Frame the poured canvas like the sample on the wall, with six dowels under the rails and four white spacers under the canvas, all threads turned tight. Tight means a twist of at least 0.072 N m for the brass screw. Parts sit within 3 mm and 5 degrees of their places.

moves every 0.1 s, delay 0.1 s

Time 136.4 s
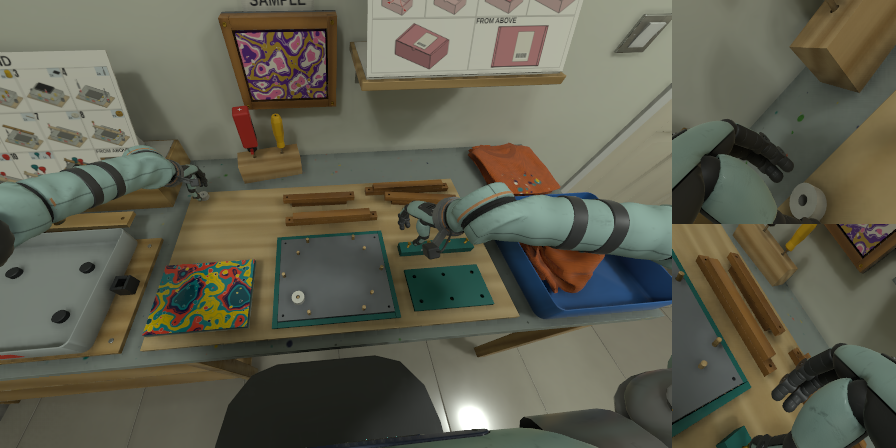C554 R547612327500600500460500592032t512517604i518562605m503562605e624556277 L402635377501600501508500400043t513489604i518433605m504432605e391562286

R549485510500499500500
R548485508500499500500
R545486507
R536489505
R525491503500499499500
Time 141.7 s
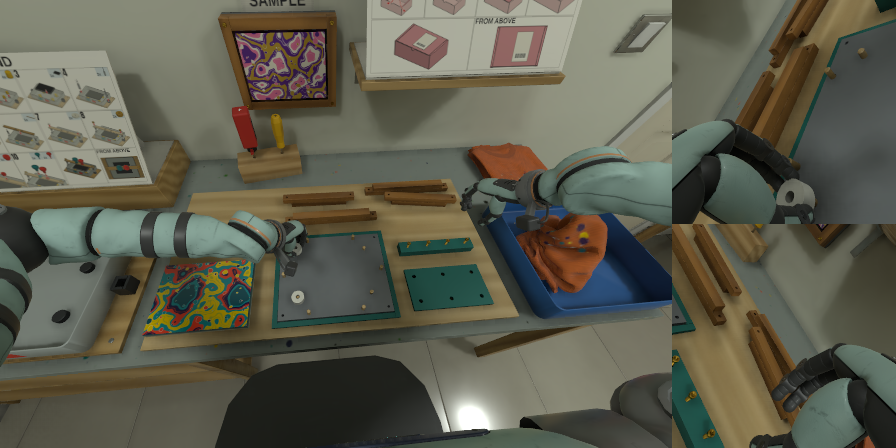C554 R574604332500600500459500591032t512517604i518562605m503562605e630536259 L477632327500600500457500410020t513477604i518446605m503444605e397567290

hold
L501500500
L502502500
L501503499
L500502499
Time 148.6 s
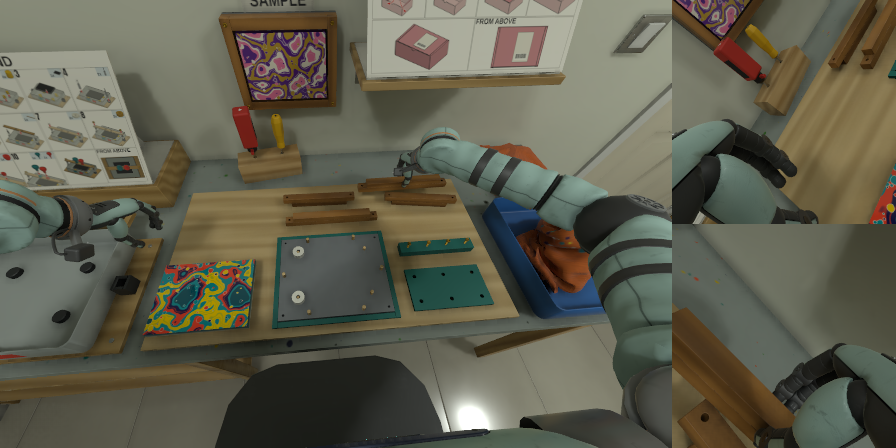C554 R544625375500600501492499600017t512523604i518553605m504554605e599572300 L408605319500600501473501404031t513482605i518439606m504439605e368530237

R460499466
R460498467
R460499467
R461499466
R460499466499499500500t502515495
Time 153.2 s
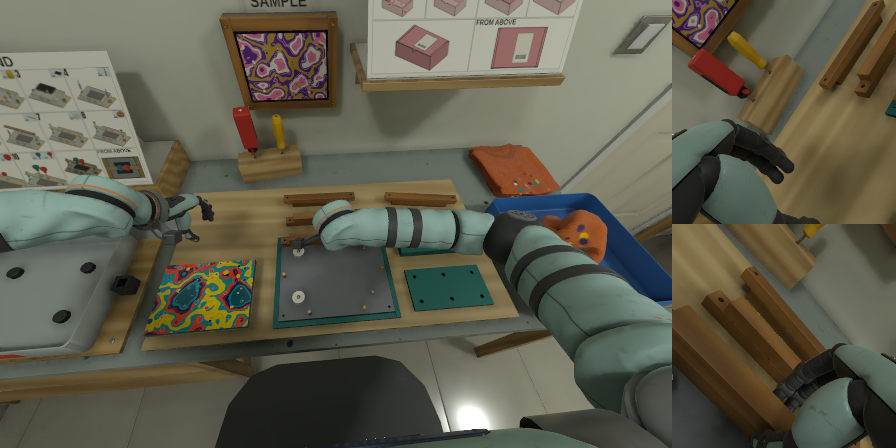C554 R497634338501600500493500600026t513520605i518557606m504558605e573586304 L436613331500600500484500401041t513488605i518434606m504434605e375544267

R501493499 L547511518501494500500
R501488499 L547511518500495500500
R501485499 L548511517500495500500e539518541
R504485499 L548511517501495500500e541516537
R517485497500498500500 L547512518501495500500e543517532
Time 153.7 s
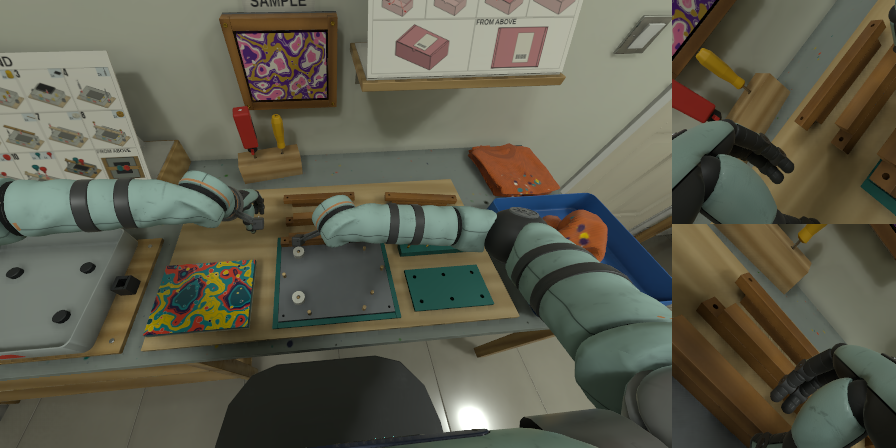C554 R498629338501600500493500600029t513519604i518560606m504560605e574584305 L460619340500600500494500400041t513488605i518434606m504434605e394554290

R532483497500496500500 L547511518501495500500
R543483496500495501500 L547511517501495500500
R548484495500494501500 L547511517500495499500
R549484495500493500500e550477482 L546511517500495499500
R549485495500493499500 L542511517501495500500
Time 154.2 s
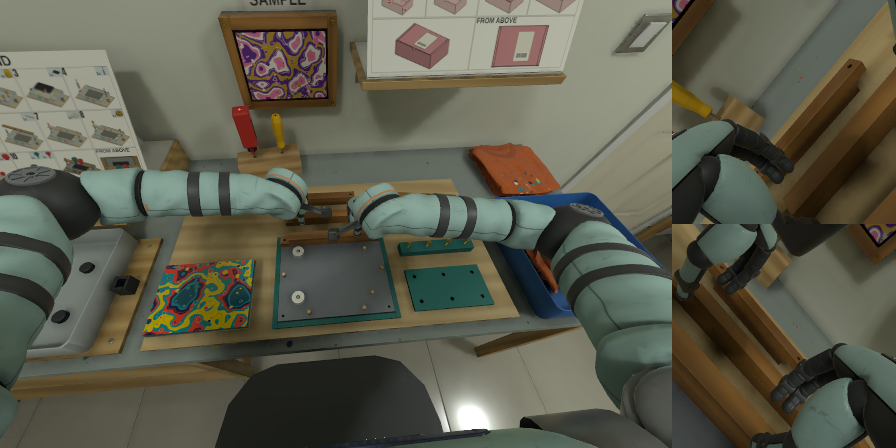C554 R520620336500600501482499598029t513518604i518560606m504560605e598575299 L487627351500600499504499400041t513488605i518434606m504434605e420563302

R548484496499494499500 L533509513501496500500
R548484496499494500500 L522507508501497500500
R547484495500494500500 L509503504
R547484495500494500500 L501500501
R547483495499493500500
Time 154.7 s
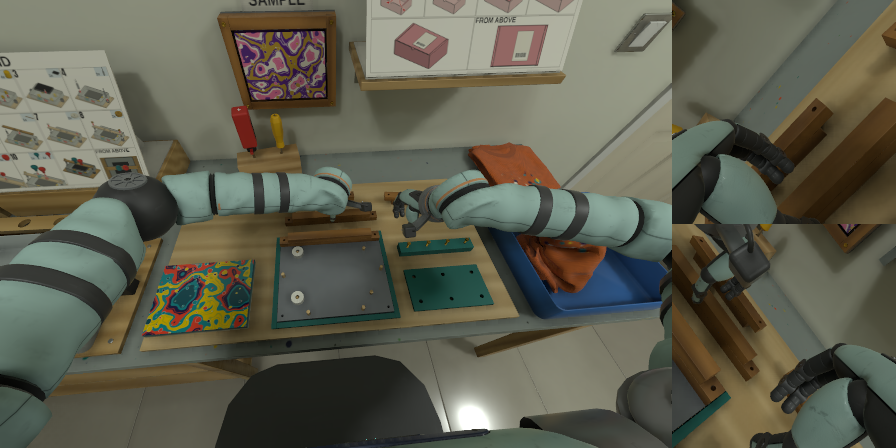C554 R544613334500600501472499596029t513518604i518560606m504560605e621559280 L498631355500600500509500400041t513488605i518434606m504434605e433567303

R547483496499493500500 L498499499500500499500
R547484496500494500500
R544485496500494500500 L499498499
R535488497500495499500
R524491498500497499500
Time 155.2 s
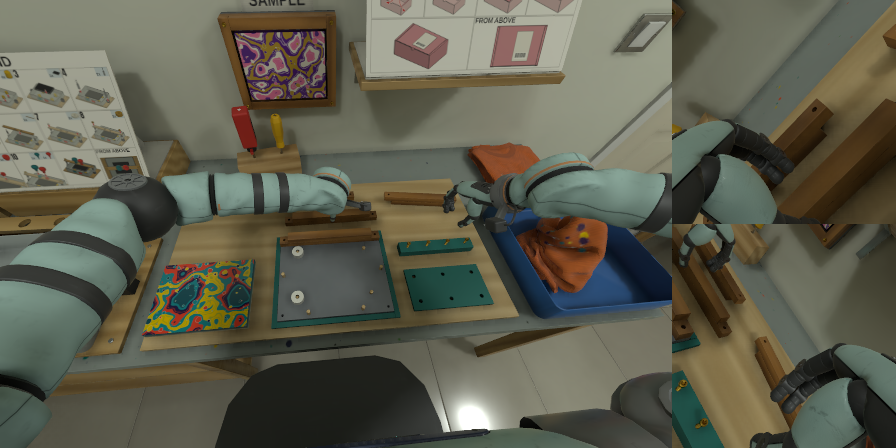C554 R571605332500600501459500591029t513518604i518560606m504560605e630538261 L498631356500600500509500400041t513488605i518434606m504434605e433567304

R512495498500499500500
hold
R499498499
hold
hold
hold
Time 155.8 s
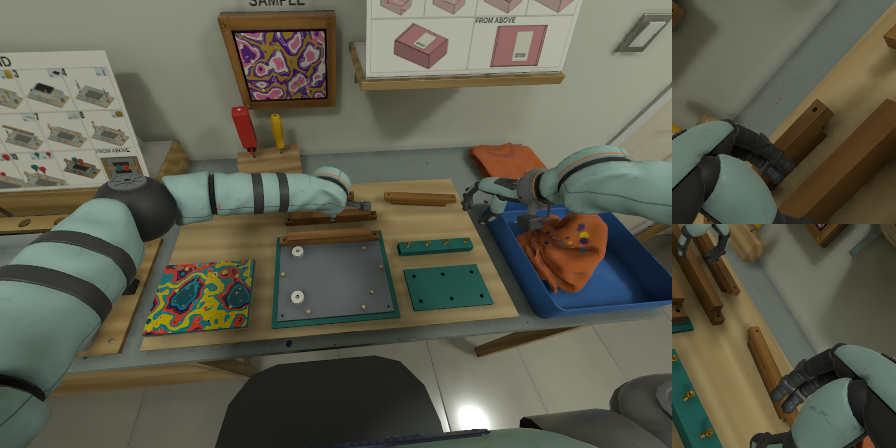C554 R574604332500600500459500591029t513519604i518560606m504560605e630536258 L498631356500600500509500400041t513488605i518434606m504434605e433567304

R498499498 L498498499
R497499498
hold
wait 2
L500500499
L500502500
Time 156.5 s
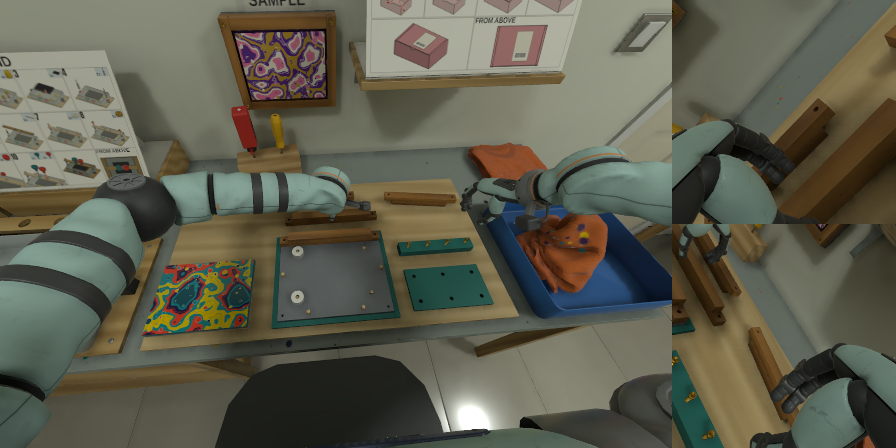C554 R574604332500600500459500591029t513519604i518560606m504560605e630536258 L498631356500600500509500400041t513488605i518434606m504434605e433567304

L500506500
L499509499e505503500
L499509499
L500508499
hold
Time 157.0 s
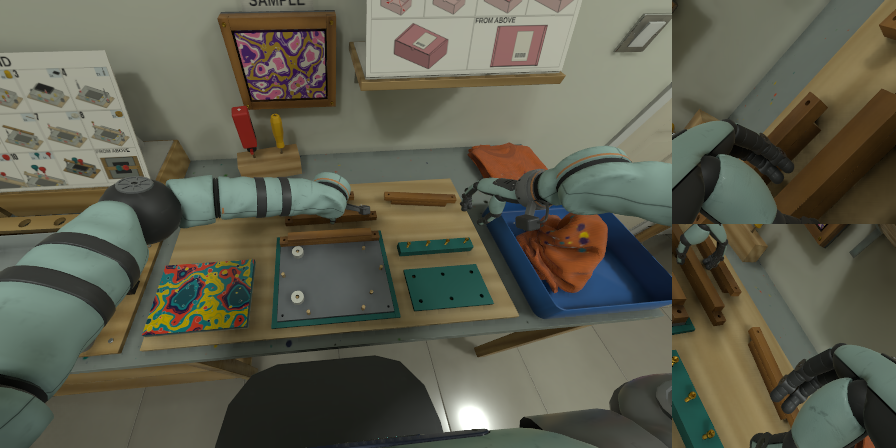C554 R574604332500600500459500591029t513519604i518560606m504560605e630536258 L498635356500600500509500400041t513488605i518434606m504434605e434569303

L499500499
hold
hold
Lt500494500i500505500m500505500
hold
Li500506500m500505500
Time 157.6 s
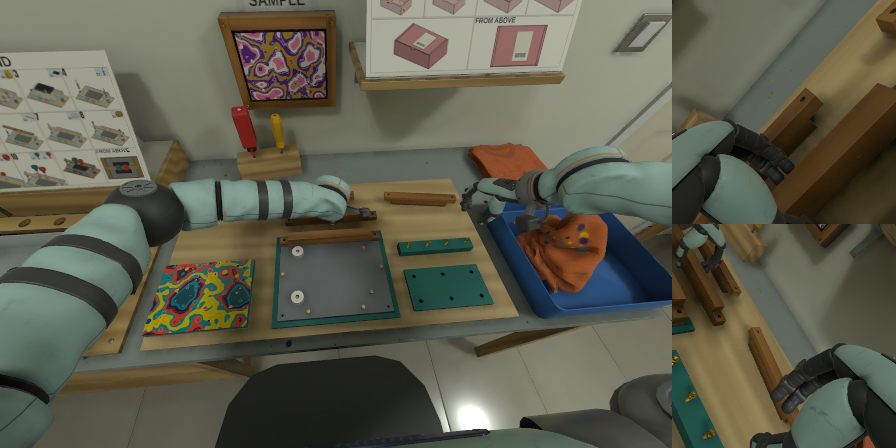C554 R574604332500600500459500591029t513519604i518560606m504560605e630536258 L498636356500600500509500400033t513484605i518438606m504438605e434569303

Lt500495500i500506500m500505500
Lt500496500i500506500m500505500
Lt500496500i500506500m500505500
Lt500495500i500506500m500505500
Lt500495500m500505500
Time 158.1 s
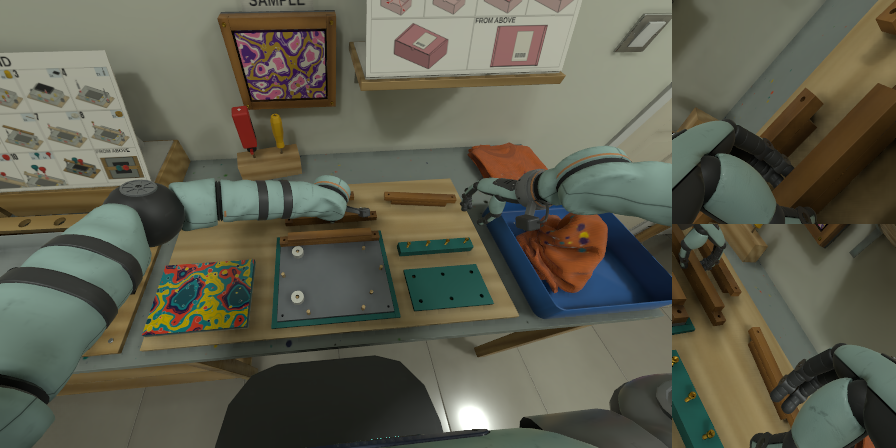C554 R574604332500600500459500591029t513519604i518560606m504560605e630536258 L498636356500600500509500400021t513479605i518445606m504445605e434569303

Lt500495500i500501499m500505500
Lt500497499i500504499m500501500
Lt501491498i500508498m500502499
Lt501486496i500511497m500503498
L499496499t501484495i499511496m500504498
L499492499t501483495i499512496m500505498
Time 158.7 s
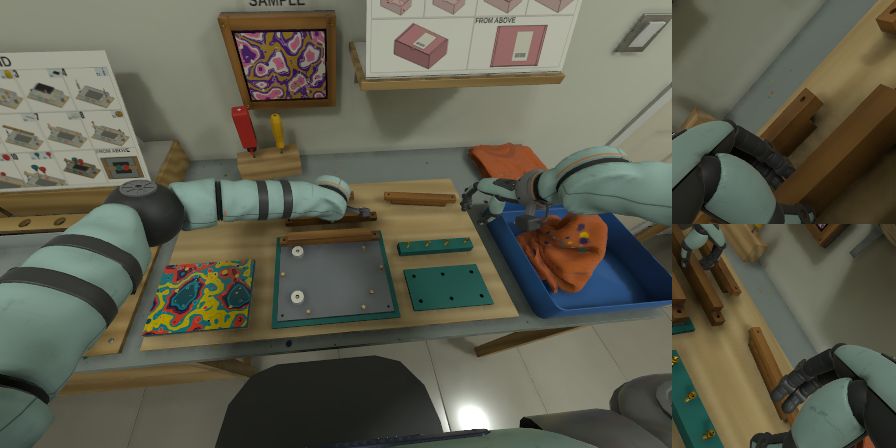C554 R574604332500600500459500591029t513518604i518560606m504560605e630536258 L498636356500600500509500400017t512477605i518447606m504446605e434569303

L499483493
L500471482t502484495
L500466470
L501470461
L501481455e494487502
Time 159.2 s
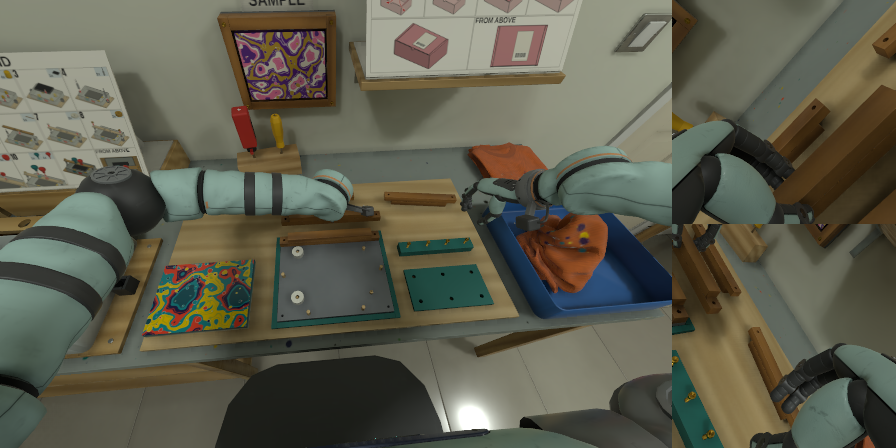C554 R574604332500600500459500591029t513518604i518560606m504560605e630536258 L499623345501600501509501400017t512477605i518448606m504447605e429563304

L501494450
R499499499 L502502448
L502505447
L502505447
L502505447
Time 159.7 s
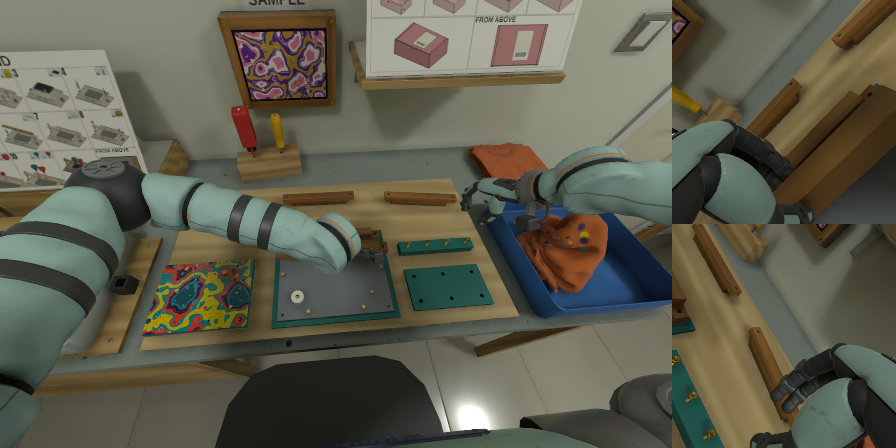C554 R574604332500600500459500591029t513519604i518560606m504560605e630536258 L500624317501600501509501400017t512477605i518448606m504447605e430562304

L501504451
L501503460
L501503465e511518496
L502504468499501500500e495573475
L501504475e486610448
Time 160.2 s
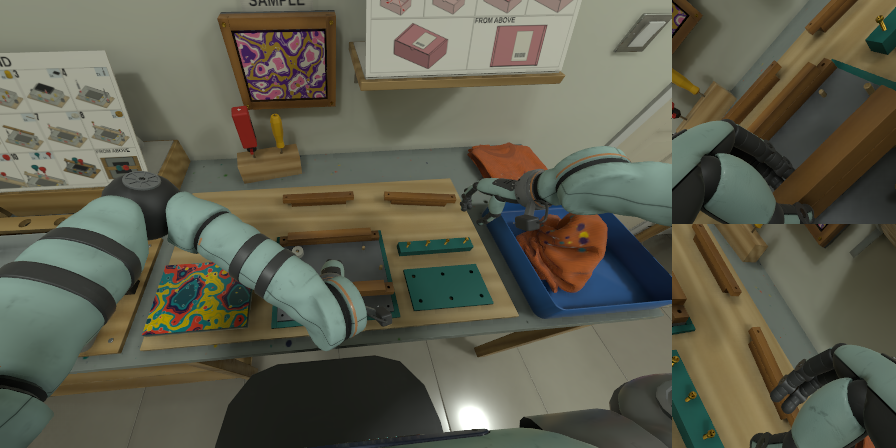C554 R573604332500600500459500591029t513518604i518560606m504560605e630536259 L501627295501600500508500400017t512477605i518448606m504447605e434577300

L498505483e491592442
L497503491e498547463
Le501515486
L500499499
hold
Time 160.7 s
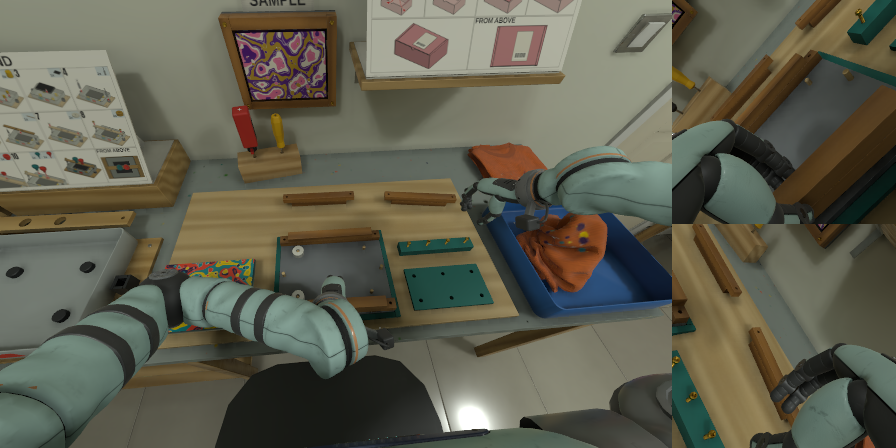C554 R574604332500600500459500591029t513518604i518560606m504560605e630536259 L501628292501600500508500400017t512477605i518448606m504447605e432602285

hold
hold
hold
hold
L500499498
L500500499
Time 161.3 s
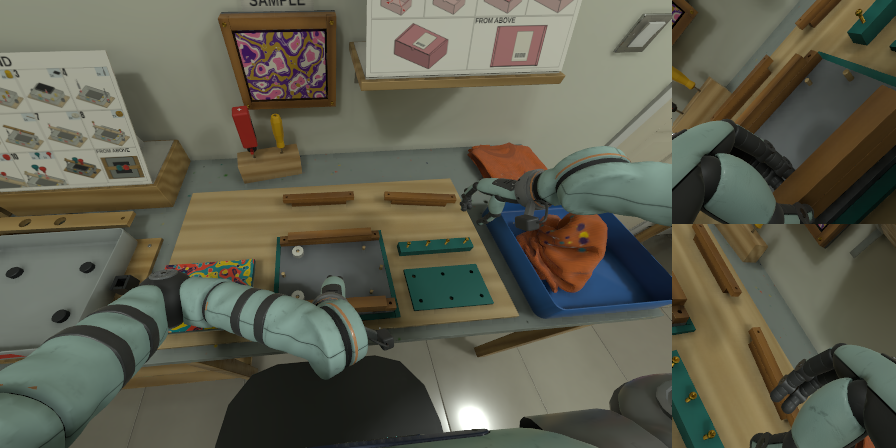C554 R574604332500600500459500591029t513519604i518560606m504560605e630536259 L501628292501600500508500400017t512477605i518448606m504447605e432602285

L499500499
L498500499501499500500
hold
L500499499500501500500
L501499498500502500500
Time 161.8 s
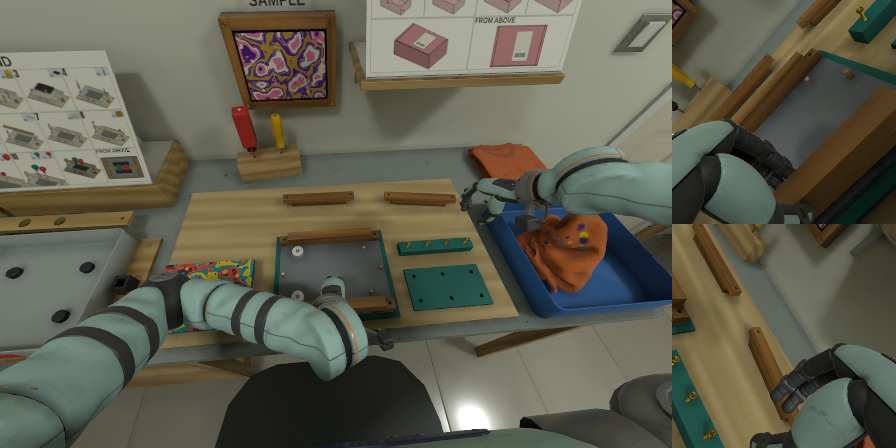C554 R574604332500600500459500591029t513518604i518560606m504560605e630536259 L501629292501600500509500400017t512477605i518448606m504447605e431602284

L500499498500501500500
L498499498500499500500
L498499499500498500500
L499499499
hold
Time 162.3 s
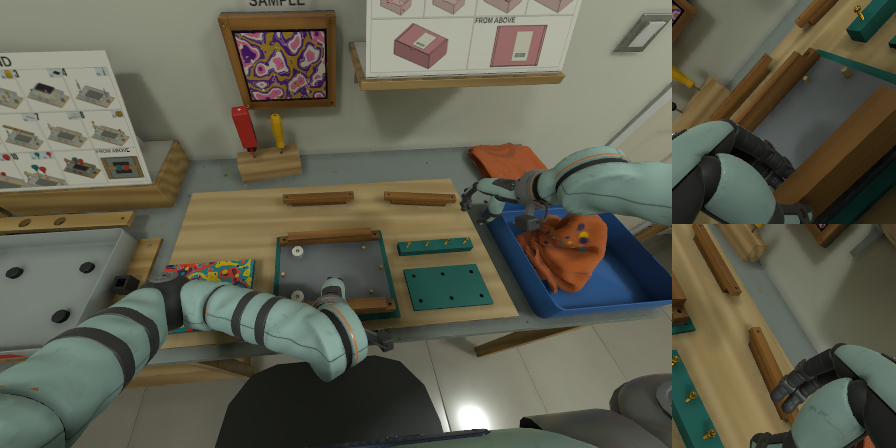C554 R574604332500600500459500591029t513518604i518560606m504560605e630536259 L501630292501600500509500400017t512477605i518448606m504447605e432602284

L500500499500501500500
L500503499
L499505499
L499497499
hold
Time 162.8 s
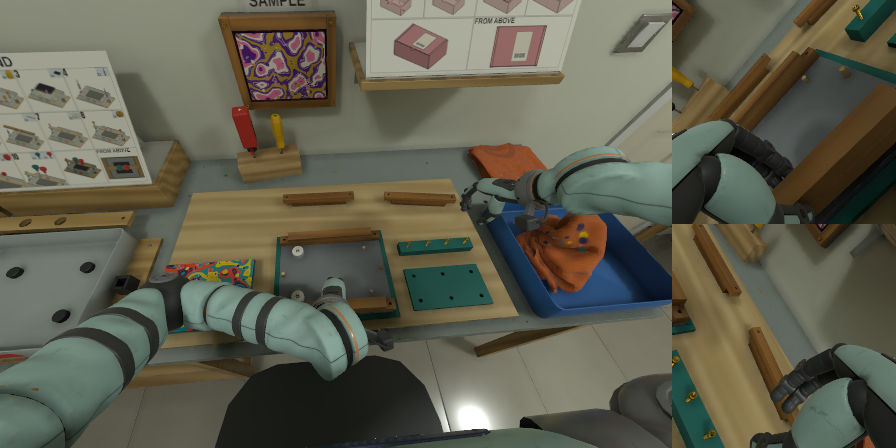C554 R574604332500600500459500591029t513518604i518560606m504560605e630536259 L501630292500600500508500400017t512477604i518448606m504447605e431603284

hold
hold
L499498498
hold
hold
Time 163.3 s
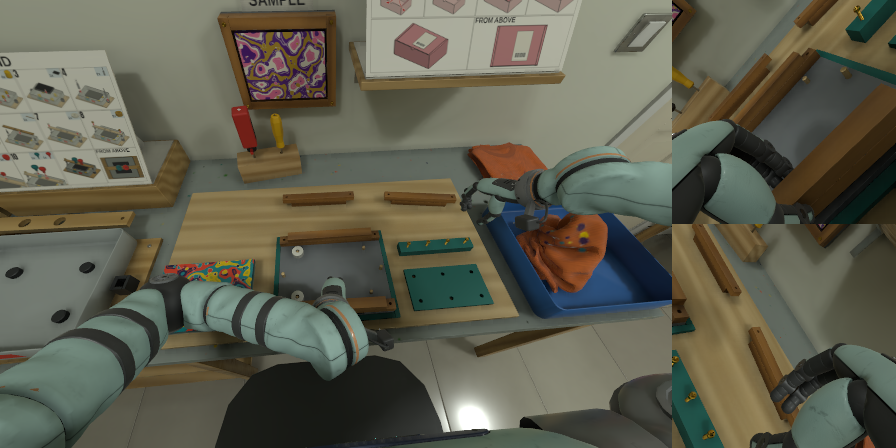C554 R574604332500600500459500591029t513518604i518560606m504560605e630536259 L501630292501600500508500400017t512477604i518448606m504447605e431603283

L499497499
L499496499t503484495m500505498
L500496499
hold
hold
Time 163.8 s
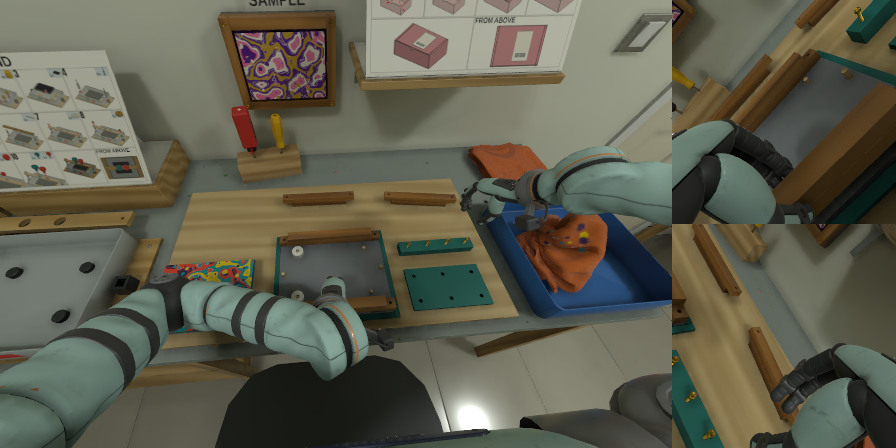C554 R574604332500600500459500591029t513519604i518560606m504560605e630536259 L501629292501600500508500400017t513477604i518448606m504447605e432603284

hold
L500499499
L501500500501499500500
L500500500
L500501499501500499500
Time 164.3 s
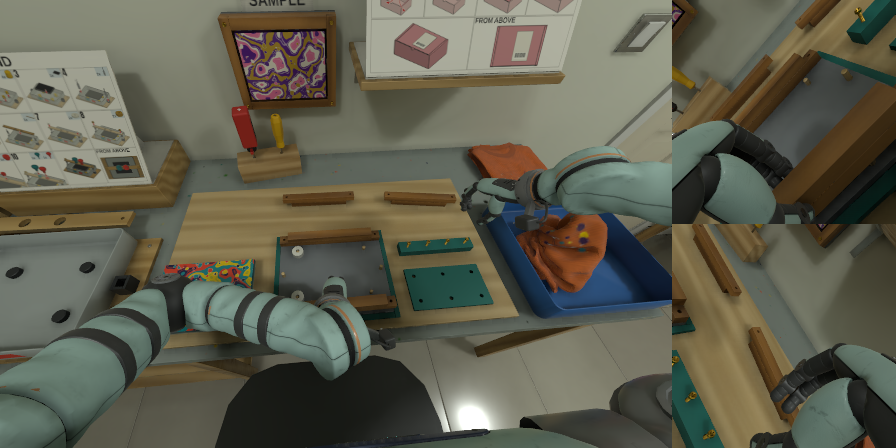C554 R574604332500600500459500591029t513518604i518560606m504560605e630536259 L501630292501600501509501400017t513477604i518448606m504447605e432603283

L499501499
L499500499500499500500
L499499499500500500500
L500499499500502500500
hold
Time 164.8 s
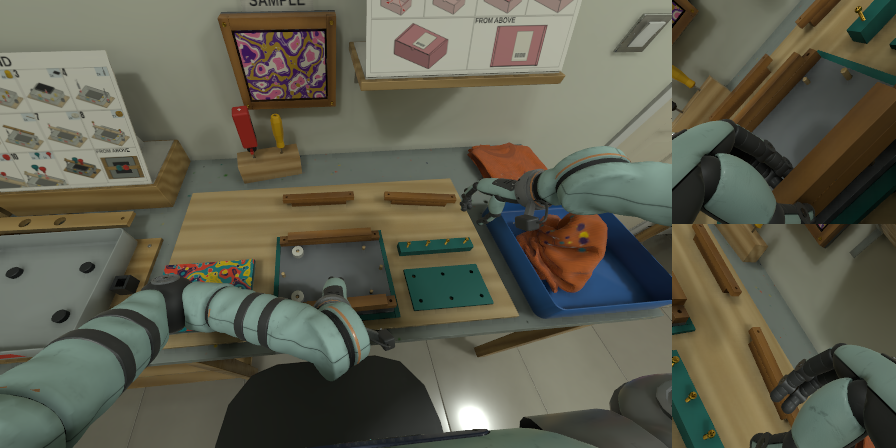C554 R574604332500600500459500591029t513518604i518560606m504560605e630536259 L502631293501600501508501400017t513477604i518448606m504447605e432603284

L499498498500500500500
L499499498500498500500
L499499499
L499499499
hold
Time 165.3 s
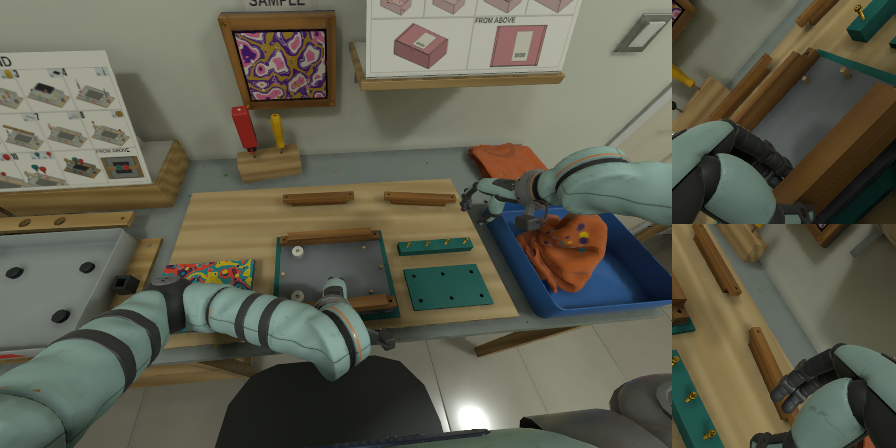C554 R574604332500600500459500591029t513518604i518560606m504560605e630536259 L501631292501600501509501400017t513477604i518448606m504447605e432603283

L499501499
L499503499
L499504499
L499503499
L499502499500501500500t501484495
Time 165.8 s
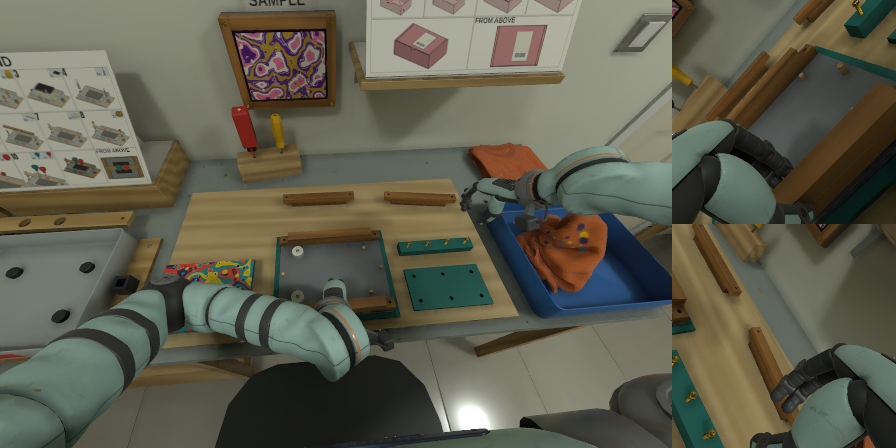C554 R574604332500600500459500591029t513519604i518560606m504560605e630536259 L501633292501600501509501400017t513477604i518448606m504447605e431603283

L500501499
L500500499
hold
hold
R489500497500501501500t500496500i499504500m500504500 L499499499t501490498i500507498m500503499
R476503495500502501500t500491500i499509500m500510500 Lt500498500i500501500m500501500
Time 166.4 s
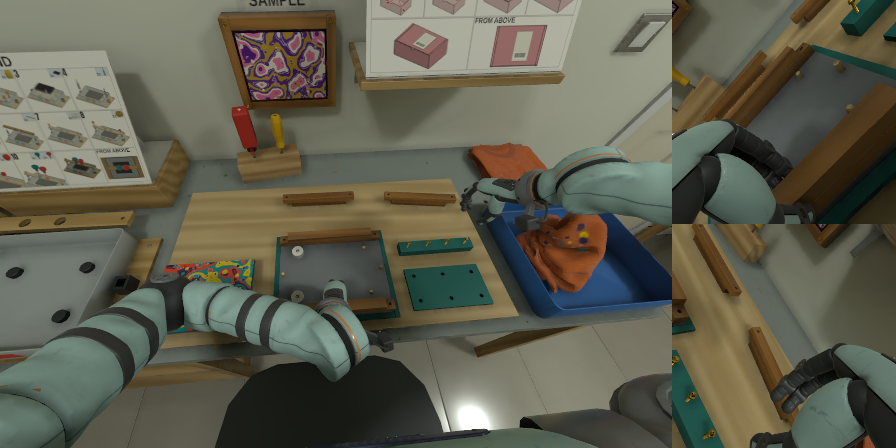C554 R573604332500600500459500591029t513518604i518560606m504560605e630537260 L502634292501600501509501400017t513477604i518448606m504447605e431603284

R464506494499503502500t500486500i500514500m500514500 Lt500501500i500499500m500499500
R455507492498504503500t500487500i500513500m500512500 Lt500501500i500498500m500498500
R452508491499505503500 Lt500502500i500498500m500498500
R451509490499505503500 Lt500502500i500497500m500497500
R450509489499504503500 Lt500507500i500491500m500493500
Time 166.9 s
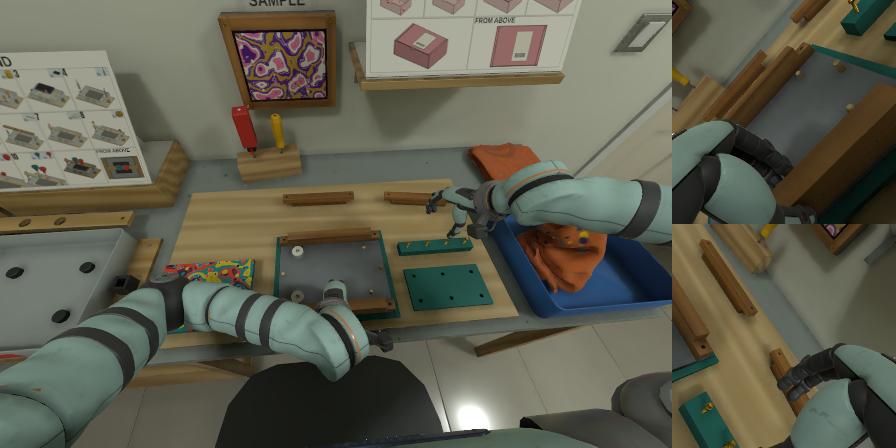C554 R551609328495600498466500594060t513503605i518576606m504575605e625554275 L502634292501600501509501400022t513480605i518445606m503445605e431603284

R450508488499504503500m500501500 L499496499t500511500i500487500m500488500
R450508488499505503500 L499487499t500515499i500484499m500484500e502499501
R451508488499505503500 L496479500t500513499i500486499m500485500e501497503
R451509487499505504500 L484481507500499499500t500508500
R452509486499504504500 L469487516500499498500i500496500
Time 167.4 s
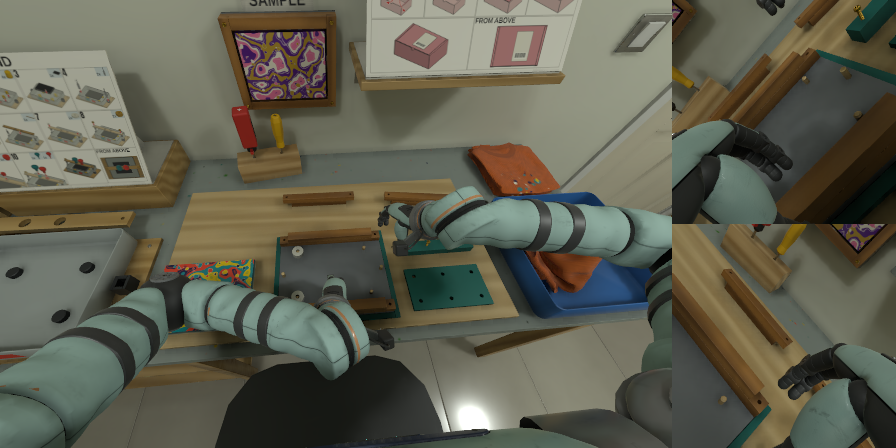C554 R524614322489599497474500597062t513502605i518577606m504576605e607574293 L500629293501600501509501400057t512496604i518426605m503426605e429601285

R451509486499504503500 L458493523500499497500
R451509486499505503500 L452497525501499496500e440473497
R452508485499505503500 L450499523501499496500
R453508484500504504500 L449499521500500497500
R453509484500504504500e451519505 L448498518500499497500
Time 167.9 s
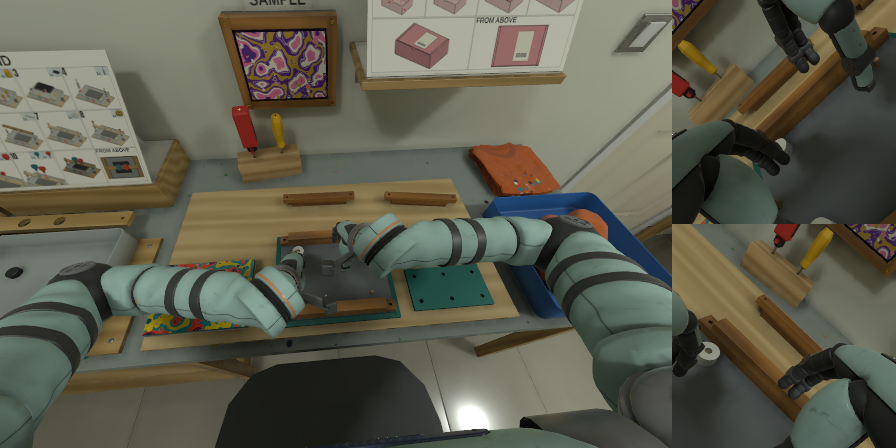C554 R498620315483598496483501598062t513502605i518577606m504576605e581588301 L477627306507600501511501401061t512498605i518424605m503424605e398587280

R453509483499505504500e450516502 L448498515500499496500
R454509483500505504500 L447499511500499496500
R454510481501504503500 L445498507499498495500
R455510482501504503500 L445498502498498495500
R459508483501504503500e458508490 L445499498499498496500e471456457
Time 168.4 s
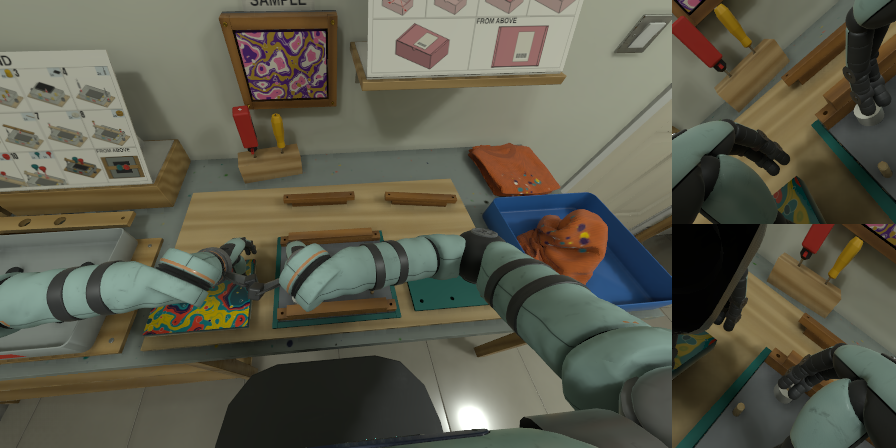C554 R470626305476597496492502600062t513502605i518577606m504576605e554597299 L444626313516599502512500401061t512498605i518424605m503424605e373568258

R468506486501503503500 L446499492500498496500
R479504490500502503500 L448499486500499496500
R490502495 L450499481499499496500
L451498478500498496500
L453499475500498495500
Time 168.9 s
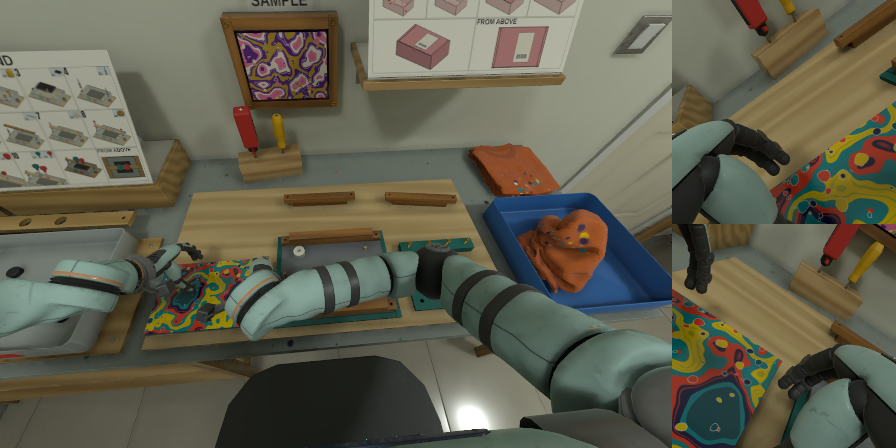C554 R459629302473596497496502600062t513502605i518577606m504576605e544598296 L418627307522597503515499401061t512498605i518424605m503424605e366544236

L457500473500499496500
L468504477500499497500
L481508483
L492505490
L498501496
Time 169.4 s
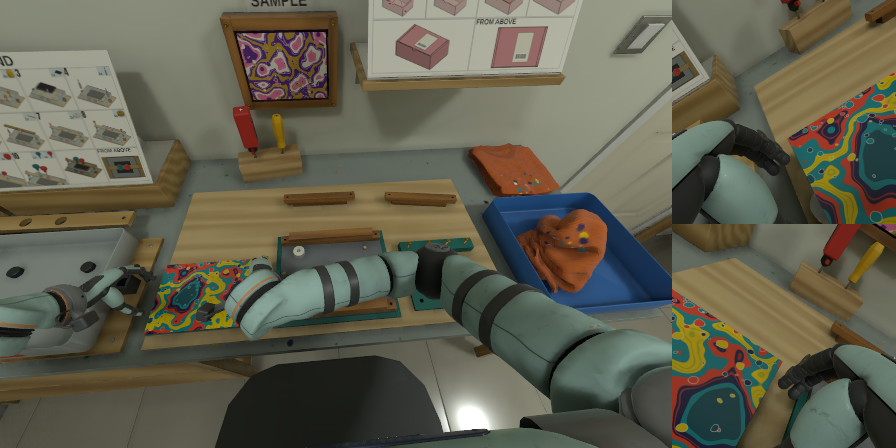C554 R459629302473596497495501600062t513502605i518577606m504576605e544598296 L400629295528596503516499401061t512498605i518424605m503424605e368532228

L501498499500500500500
hold
hold
hold
L502499499
R502498500
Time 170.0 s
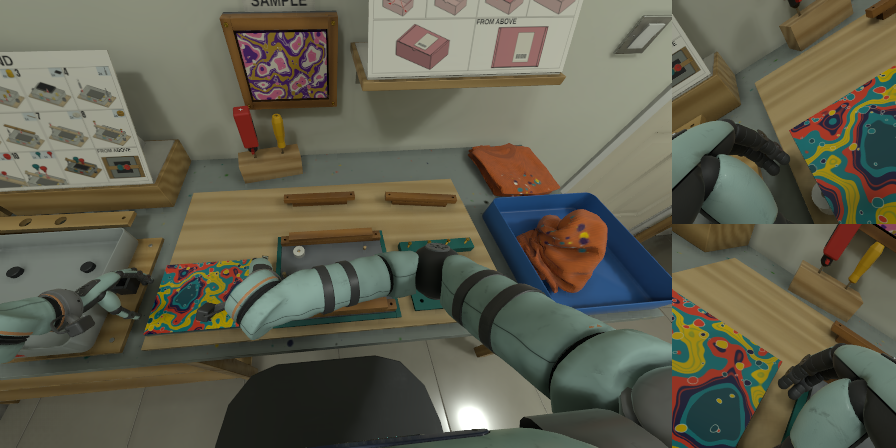C554 R459629302473596497495501600062t513502605i518577606m504576605e544598296 L400629295528596503516499401061t512498605i518424605m503424605e368532228

hold
R502499499
hold
hold
R502505499500501500500 L501503501500501500500
R502512498500502500500 L502509502500502500500
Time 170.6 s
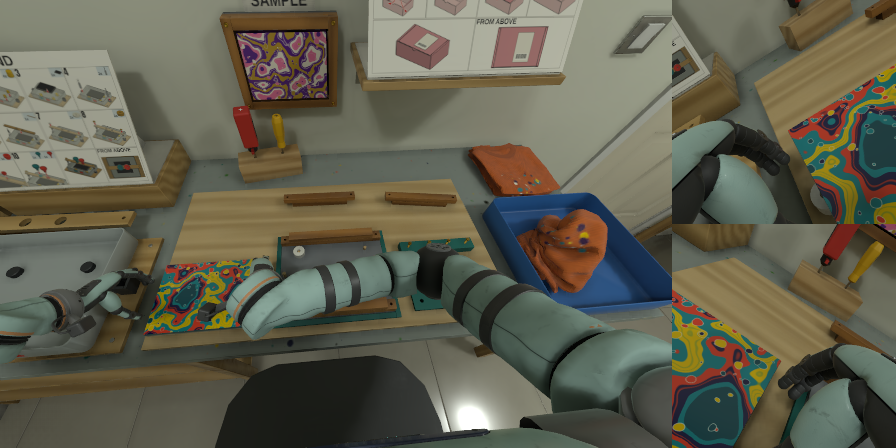C554 R459630302473596497496502600062t513502605i518577606m504576605e545599296 L400630296528596503516499401061t512498605i518424605m503424605e367533228

R501515498 L503513502
R499515499e499500500 L503514500
R498510499 L504510499
R497503499 L505504499
R496500499 L506499499
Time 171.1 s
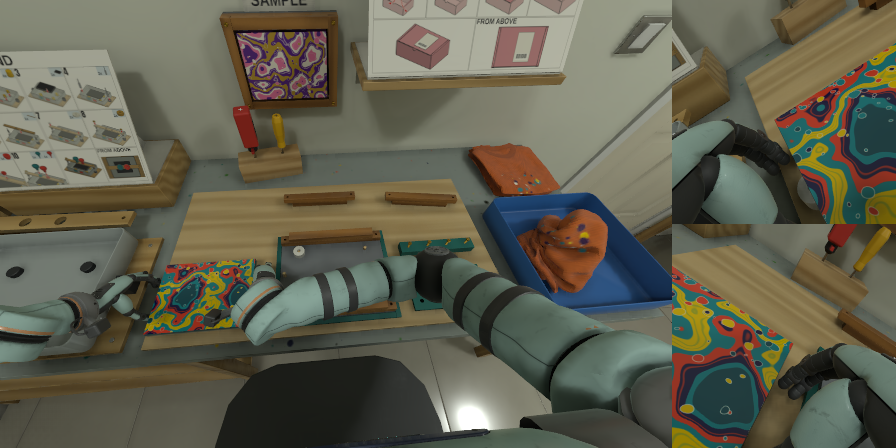C554 R459636301473596498497502600062t513502605i518577606m504576605e544599295 L402636296528596503514499401061t512498605i518424605m503424605e366540229

R496499499 L506498500
R497498499 L505498500
R498497499 L505497500
R499492498 L504493499t502500500
R501487499 L504487499
